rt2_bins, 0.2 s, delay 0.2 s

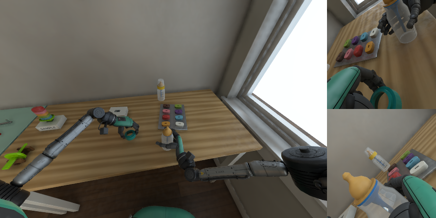R 450 36 75, 40 91 -8, 92 -40 1, 80, tips 15 -1 124, 21 94 125, 4 94 126, -13 95 122, -27 92 108. L 471 224 44, -6 -4 -100, -51 86 -1, 51, tips 15 -11 124, 24 -78 125, 7 -78 125, -10 -40 60, -21 -40 54. Base. Head 4 38. Camera 120 6 573, 74 5 -67, 7 -100 -1

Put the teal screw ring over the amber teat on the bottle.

0 128 128 128 128 128 128 41 128 128 128 128 128 128 128 128 128 128 128 128 128 128 128 127 119 150 124 152 160 158 128 128 128 128 128 128 128 128 128 128 127 127 128 127 127 128 128 128 128 128
